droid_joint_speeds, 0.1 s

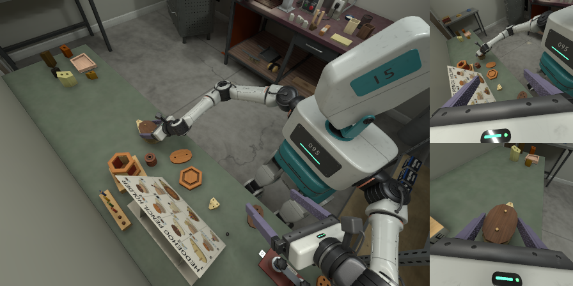R joints 53 57 -57 84 -162 82 86, 595 -574 909, 41 -68 -60, -86 -51 -1, 91. L joints 89 33 -36 84 120 -101 143, 434 80 1267, -11 -79 -60, -97 21 -10, 128. Torso joints 353. Base. Camera 678 119 1789, -33 -43 -84, -86 51 7

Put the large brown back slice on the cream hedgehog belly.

[-0.04, -0.02, -0.02, -0.05, -0.03, -0.05, 0.04, 0.37, 0.00, 0.00, 0.00, -0.01, 0.00, 0.00, 0.00, 0.00, -0.001, 0.000, 0.000, 0.00]
